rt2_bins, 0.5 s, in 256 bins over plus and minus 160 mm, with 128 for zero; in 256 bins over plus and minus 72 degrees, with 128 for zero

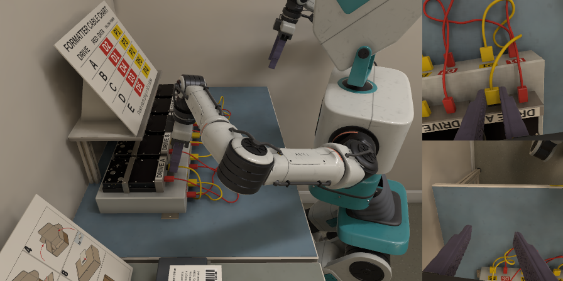R 377 -321 212, 25 7 -96, -26 97 0, 70. L 507 272 103, 22 10 -97, -38 92 1, 23. Base. Camera 118 886 722, 32 -74 -60, -92 -39 -1

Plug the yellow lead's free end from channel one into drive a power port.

0 128 128 128 128 128 128 116 133 130 128 128 128 128 255 128 128 128
